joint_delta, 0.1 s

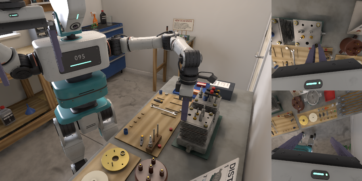R joints 151 28 -121 75 -41 107 -140, 420 -200 461, 0 0 -100, 0 -100 0, 128. L joints 100 42 -96 76 -83 92 -110, 551 284 166, 0 0 -100, 60 -80 0, 13. Torso joints 389. Base. Camera 953 -205 652, -73 46 -50, 55 83 -5

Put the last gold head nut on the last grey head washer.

R500499500499500500500500 L490503515501490507214487
